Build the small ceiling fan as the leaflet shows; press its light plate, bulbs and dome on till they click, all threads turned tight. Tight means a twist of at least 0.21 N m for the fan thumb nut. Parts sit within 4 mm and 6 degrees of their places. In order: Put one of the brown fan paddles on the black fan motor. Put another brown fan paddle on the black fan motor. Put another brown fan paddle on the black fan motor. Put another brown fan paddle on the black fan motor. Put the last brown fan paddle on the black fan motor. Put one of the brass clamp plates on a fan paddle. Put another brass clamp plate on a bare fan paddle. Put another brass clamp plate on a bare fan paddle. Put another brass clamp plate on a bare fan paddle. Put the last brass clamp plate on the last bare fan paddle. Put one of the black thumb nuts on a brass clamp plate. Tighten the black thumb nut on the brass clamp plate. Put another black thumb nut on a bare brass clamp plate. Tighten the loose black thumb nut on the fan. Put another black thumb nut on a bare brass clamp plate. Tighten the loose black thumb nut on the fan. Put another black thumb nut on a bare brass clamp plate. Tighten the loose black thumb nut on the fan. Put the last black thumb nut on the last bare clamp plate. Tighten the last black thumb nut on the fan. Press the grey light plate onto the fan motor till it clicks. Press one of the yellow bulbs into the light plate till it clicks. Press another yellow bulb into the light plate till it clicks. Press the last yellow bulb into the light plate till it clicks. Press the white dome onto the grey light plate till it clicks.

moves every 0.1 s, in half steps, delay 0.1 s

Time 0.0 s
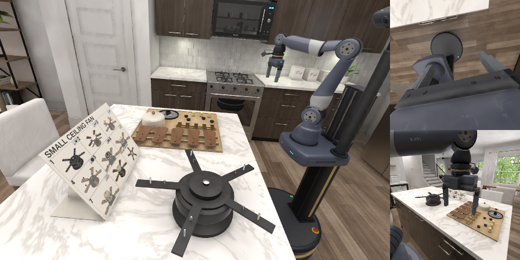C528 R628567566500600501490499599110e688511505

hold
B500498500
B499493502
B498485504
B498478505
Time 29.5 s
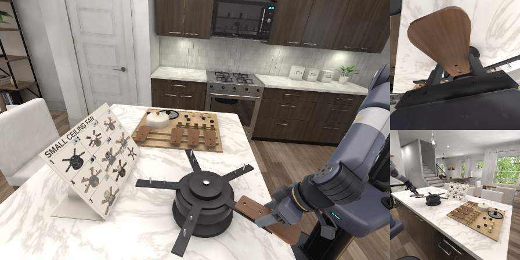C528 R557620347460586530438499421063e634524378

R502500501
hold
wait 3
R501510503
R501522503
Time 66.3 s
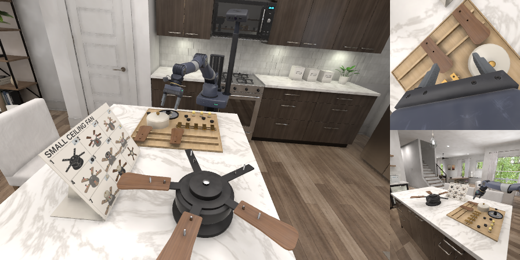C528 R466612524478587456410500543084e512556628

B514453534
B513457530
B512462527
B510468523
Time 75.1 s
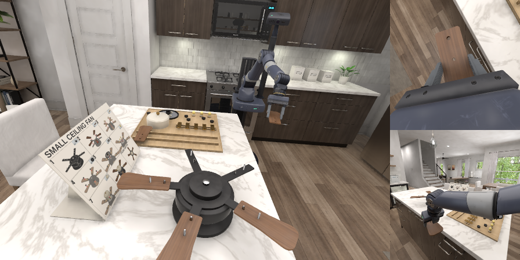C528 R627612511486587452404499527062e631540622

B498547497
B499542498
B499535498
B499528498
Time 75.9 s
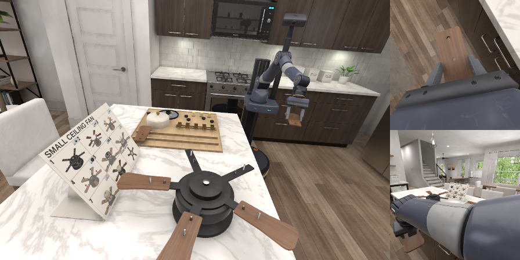C528 R653612508485587452404499529062e660540619

B507504495
B513509489
B520514484
B526518479
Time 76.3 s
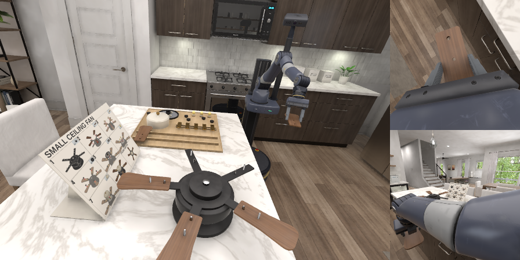C528 R650612505484587453405499531062e661540616

B532522475
B537525470
B542528466
B547531462
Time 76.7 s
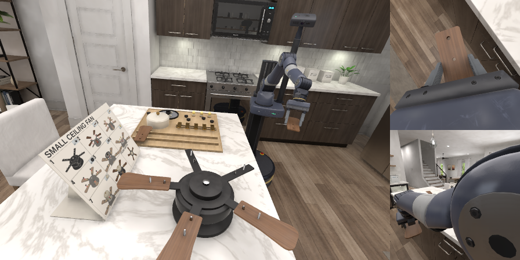C528 R642612490480587454408499538062e662540602

B551534460
B554536457
B556538455
B558538453
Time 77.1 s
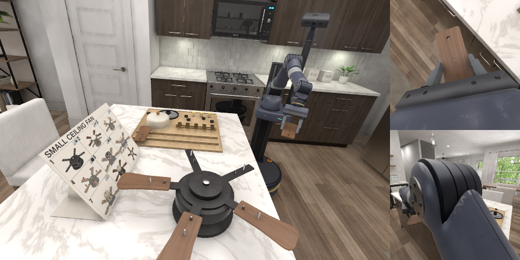C528 R627612470475587457413499550062e660540579

B559539453
B560539453
B560539452
B558538454
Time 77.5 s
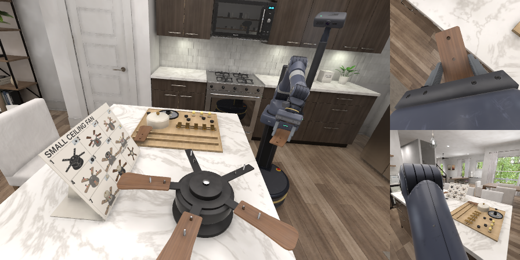C528 R607612448469587461421499561062e655540552

B557538455
B554536457
B550533459
B548532462
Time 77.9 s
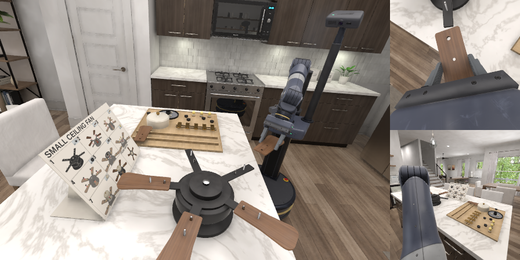C528 R585612432464587466430499571062e647540527

B544529465
B538526469
B532522474
B526519479
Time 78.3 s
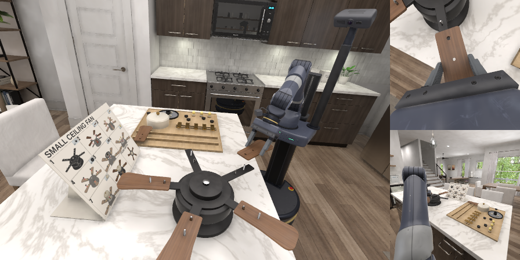C528 R567612421461587470438499578062e638540509

B521515483
B515510488
B509505493
hold
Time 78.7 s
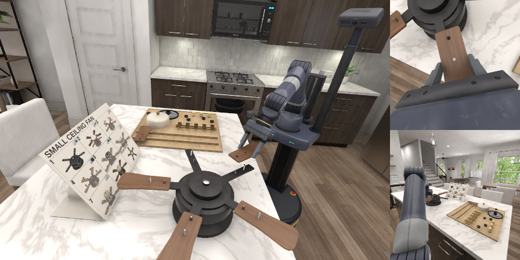C528 R559612417459587471441499581062e633540500

hold
hold
hold
hold
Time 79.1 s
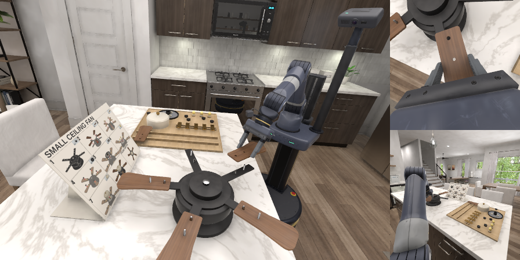C528 R558612417459587471442499581062e632540499

hold
R483502506500502500500
R466506511498504499500
R464512512498504499500
R473512512
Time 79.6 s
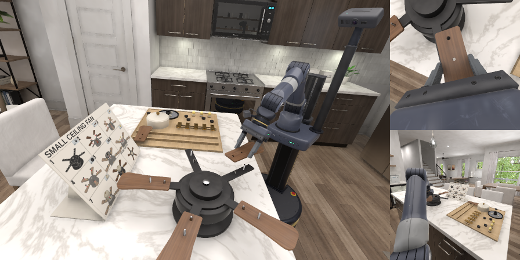C528 R555613418459587472443500582062e630542499

R486506508500502500500
R495502504
hold
hold
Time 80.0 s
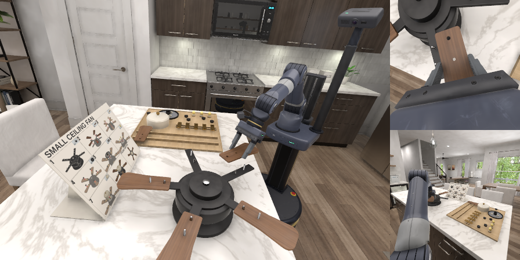C528 R551615419459587472444500583062e628544499

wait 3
R510498490
R518500476
R523502467499500502500
R523502467
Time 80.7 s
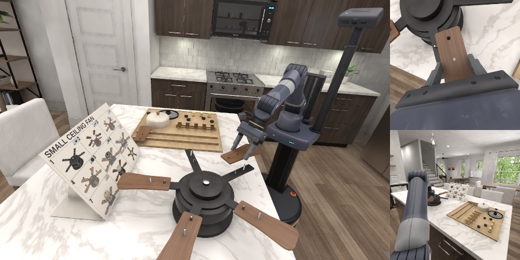C528 R553615416459587472444500583062e629545497

R523502471
R521502475
R514502483
R509502489
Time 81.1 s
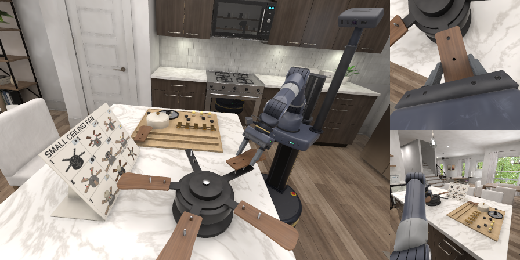C528 R557616409458587472444500583062e630548493

R506506494
R503510499
R501508503
R500506504
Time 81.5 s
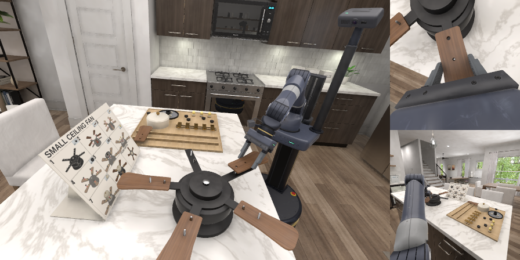C528 R558618407458587472444500583062e631549492

R500504504
hold
R501500503
hold
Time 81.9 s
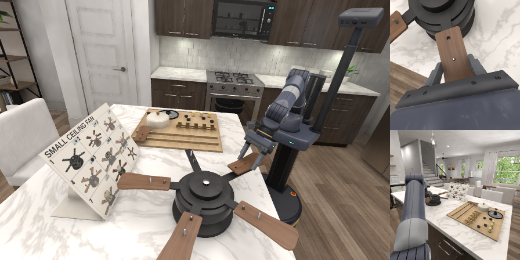C528 R558619407458586472444500583062e630549492

hold
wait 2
R501508503
R501520503
R501522503
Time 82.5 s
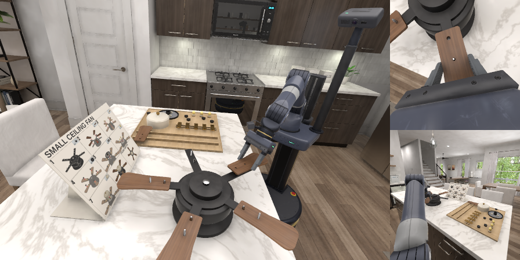C528 R558620407458586472444500583062e630549492

R501516503
R501510503
R501506503
hold
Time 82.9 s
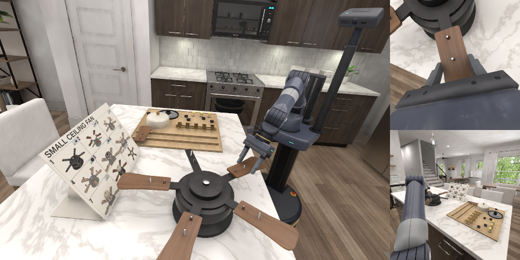C528 R558625407458586472444500583062e630551491

hold
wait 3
R500498504500500500514
hold
hold
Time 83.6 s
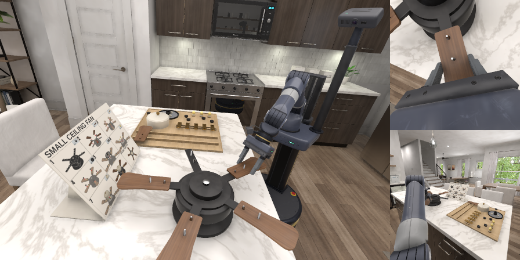C528 R558625407458587472444500583066e630551491

hold
R501488503
R501472503
R502454501
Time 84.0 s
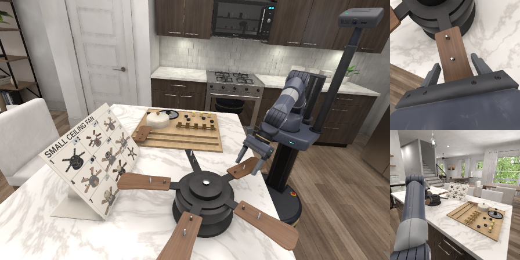C528 R558624407458587472444500583076e630551491

R502444501
R488446509500498500508
R465462522500494500500
R453480527500494500500
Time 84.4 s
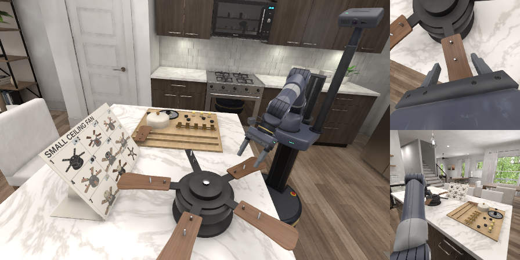C528 R558614408459586472444500583076e631548493

R458494522500494500500
R474500513
R489498508
hold
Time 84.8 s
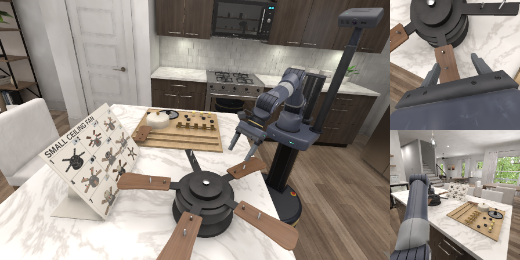C528 R549612412460587470440500580081e626549495

hold
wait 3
B498499501
B494495503
B488489505
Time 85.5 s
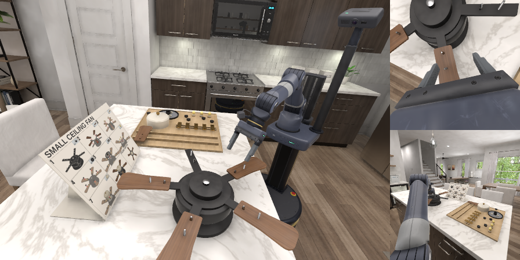C528 R549612412460587470440500580084e626549495

B481483508
B474478512
B468474515
B463469517
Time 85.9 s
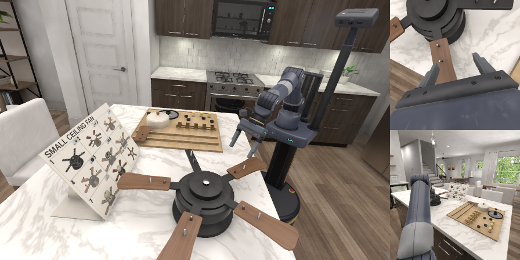C528 R554612419460587470438500579084e629549504

B459465519
B455461521
B453459522
B449456523
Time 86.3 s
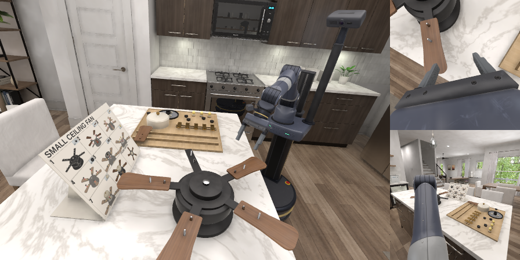C528 R564612435462587467434500575084e634549524

B447455524
R500498504 B447455524
B447454524
B448454524
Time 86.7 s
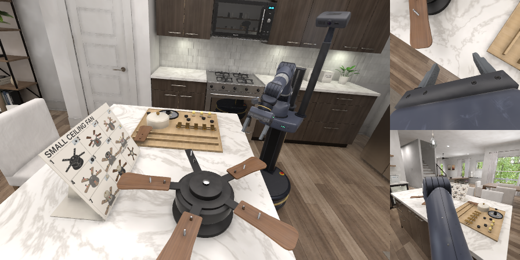C528 R576612457465587465429500570084e639549550

B449456524
B452459523
B455461521
B459465518
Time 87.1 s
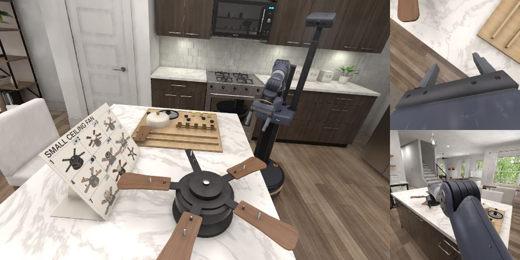C528 R586612478467587462424500565084e642549576

B463469517
B468473515
B475478512
B481483509
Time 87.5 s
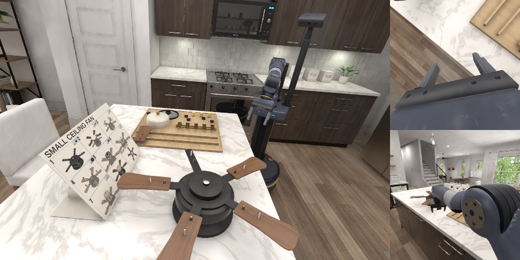C528 R592612495469587460421500561084e643549595

B487489506
B493494503
B498497501
B501495501
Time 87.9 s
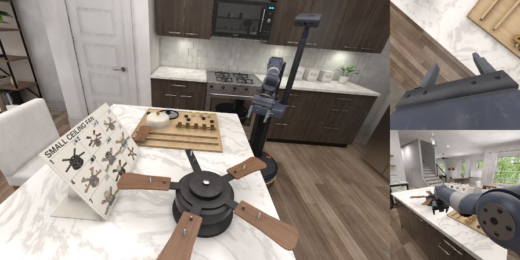C528 R594612501470587460419500559084e643549603

B502490503
B503484505
B504478506
B505473507
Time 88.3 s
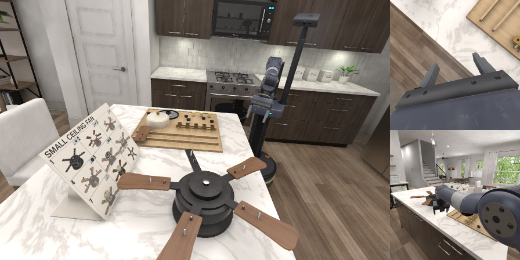C528 R592612501470587460419500559084e640549604

B505469509
B506465511
B507460512
B508455512
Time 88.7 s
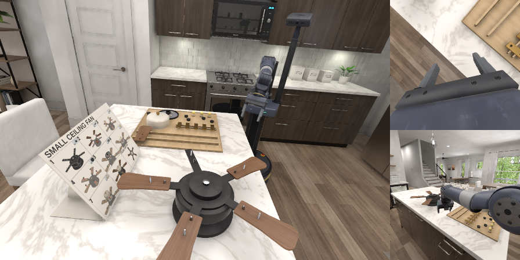C528 R584612504472587459417500556084e630549607

B509451514
B510448515
B511444517
B511440517
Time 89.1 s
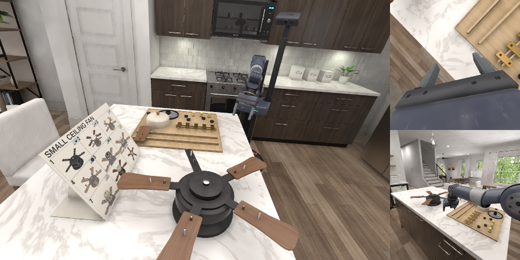C528 R572612506473587458415500553084e613549611

B512438518
B512435519
B513434519
B513432519
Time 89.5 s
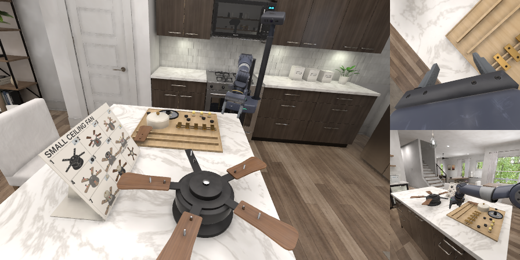C528 R555612509476587456412500548084e591549616

B513429520
B514427521
B514428521
B514428521
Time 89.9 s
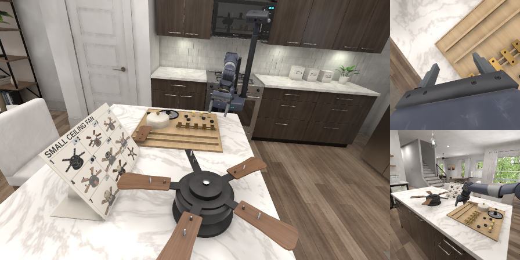C528 R536612511478587455410500543084e565549620

B514427521
B514427521
B514428521
B514429521
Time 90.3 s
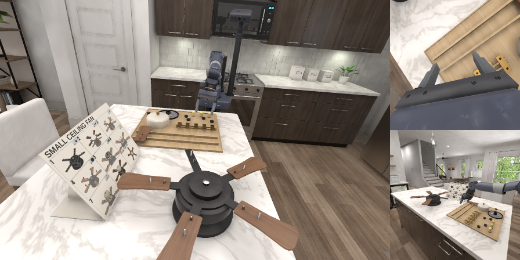C528 R517612511481587454407500537084e539549622

B513430521
B513432520
B512435519
B512437518
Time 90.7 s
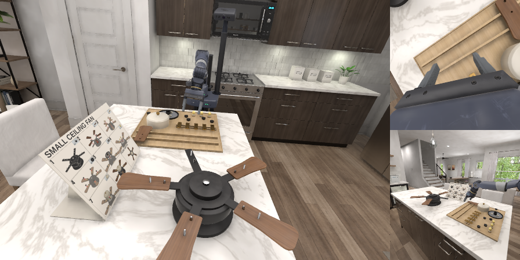C528 R498612511484587453405500531084e513549623

B511440517
B511444516
B510447515
B509450515
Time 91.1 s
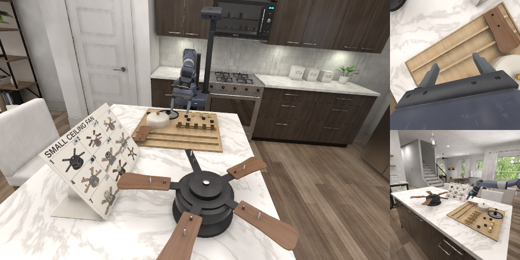C528 R482612510487587452403500526084e491549622

B508454513
B508459512
B507463511
B506468509
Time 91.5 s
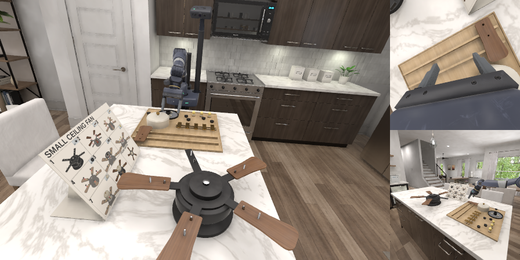C528 R470612508489587451402500522084e474549621

B505472508
B504477507
B503483505
B502488503
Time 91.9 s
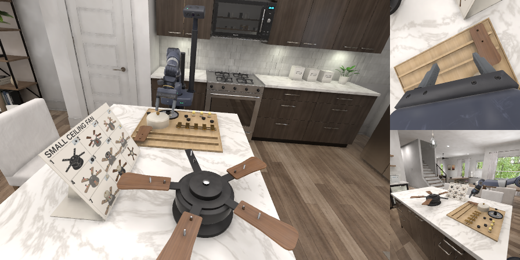C528 R462612507490587451402500519084e464549620

B501493502
hold
hold
hold
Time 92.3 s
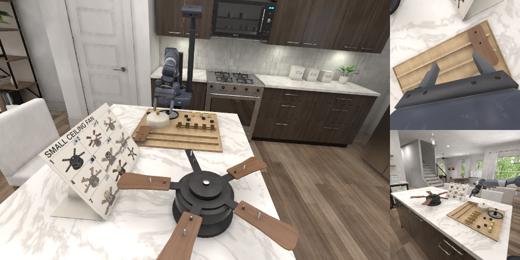C528 R460612506490587451402500519084e461549619

hold
hold
R483512498500498500500
R464528494500494500500
R442552489500492500500
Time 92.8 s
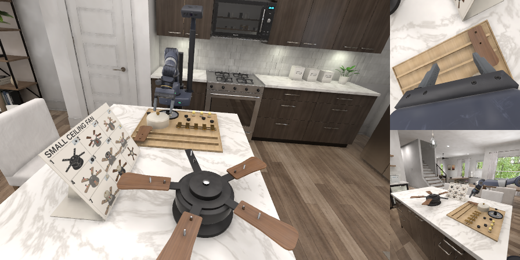C528 R459613506491587451402500518084e460550619

R431568485500490500500
R423576483498488499500
R423576483498488499500
R433568486500490500500
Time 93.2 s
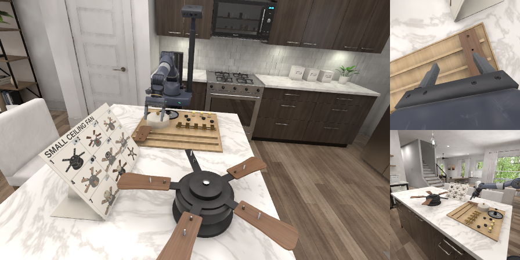C528 R445627503494587450401500511084e453556615

R447556489500492500500
R461538492498494499500
R473524494498496499500
R488512498
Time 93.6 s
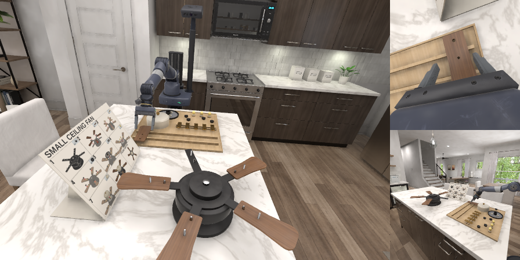C528 R433640500498587450400500504084e445566611

hold
R498498504500500500500
hold
hold
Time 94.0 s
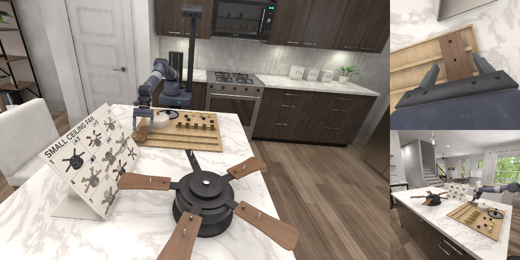C528 R431641500499587450400500503084e444567610

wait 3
R502508501
R502518501
R502522501
R499518502
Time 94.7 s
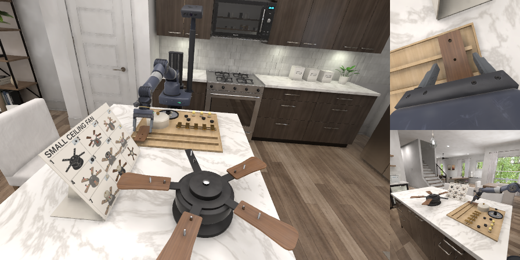C528 R431644500499587450400500503084e444568610

R499512502
R499508502
hold
hold
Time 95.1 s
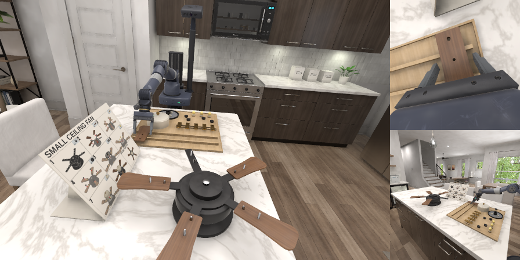C528 R432647500499587450400500503084e444570609

R501498503500500500467
hold
hold
hold
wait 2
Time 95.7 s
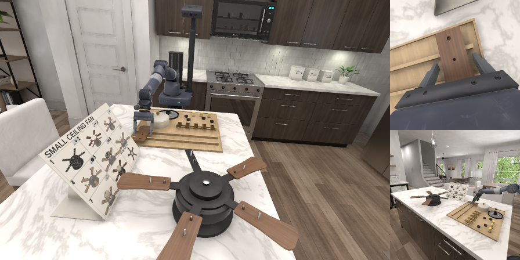C528 R432647500499587450400500503079e444570609

hold
hold
R499498502
hold
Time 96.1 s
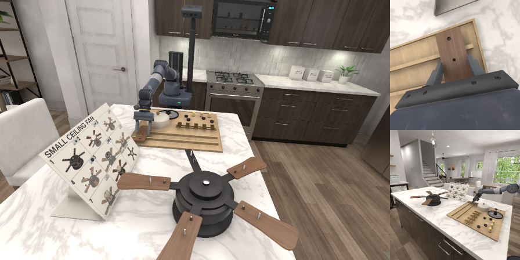C528 R432647499498587450400500503059e444570609

hold
R499498502500500500490
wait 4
R499474502
R501448503
R500426504
R503422506502496501500
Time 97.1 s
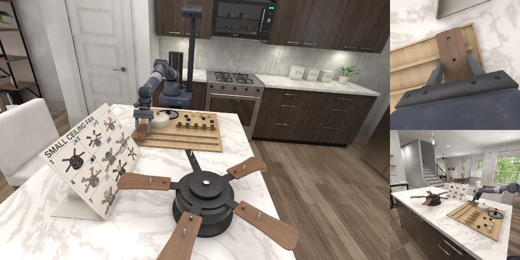C528 R432642499498587450400500503059e444568610

R519426515507482504500
R543438530512462507500
R567452548518440510500
R585464561521424512500
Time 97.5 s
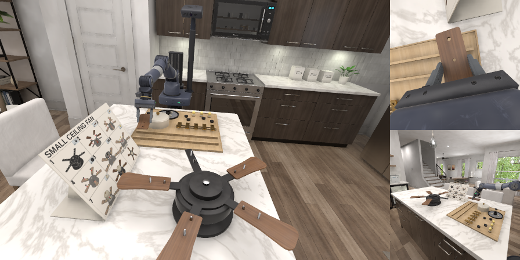C528 R436627502503589454401497489059e446561613

R592474565521416507500
R593476567517414502500
R595478568514412496500
R595476568509410491500
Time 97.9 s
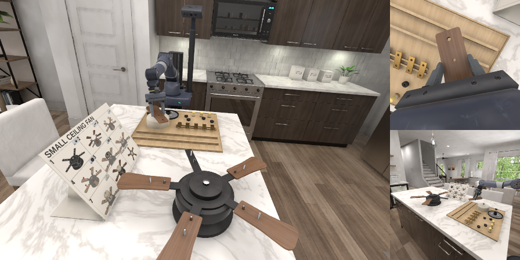C528 R456621515519595474425497434059e451556615

R595476568505410487500
R591476566502414483500
R582478559499424481500
R567482548497436480500
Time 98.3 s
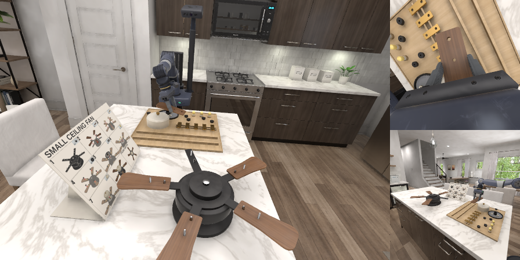C528 R476615529536593497481504402059e456555615

R549486539498454483500
R535490528498468487500
R523492520499478490500
R516494513499486493500
